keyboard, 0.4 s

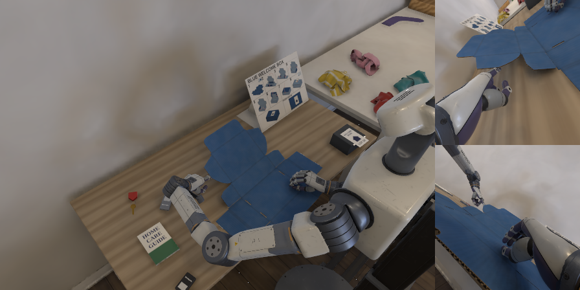R 350 1148 858, -73 63 27, -59 -78 23, 5, tips 15 39 123, 21 58 125, 4 58 125, -12 59 122, -28 61 109. L -72 1139 809, 8 99 12, -52 14 -84, 0, tips 32 -78 95, 27 -141 100, 5 -40 64, -10 -38 59, -22 -37 54. Base. Camera 1169, 0 72 70, 100 -1 0

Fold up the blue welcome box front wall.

R> a1 w1 z33 thumb 0 -3 0 L> d26 r60 s26 e11 index 1 -4 -7
